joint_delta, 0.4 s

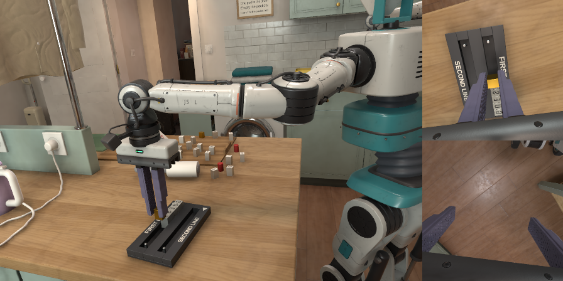R joints -18 122 24 116 -61 80 -145, 374 -343 174, 0 0 -100, 0 100 0, 128. L joints 96 121 -88 65 84 -96 -106, 61 776 72, 0 0 -100, 77 64 0, 19. Torso joints 393. Base. Camera -518 904 433, 85 -41 -34, -46 -89 -8

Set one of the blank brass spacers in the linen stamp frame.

R502500501499502503499500 L522504460503499524501481 T498 B500500500
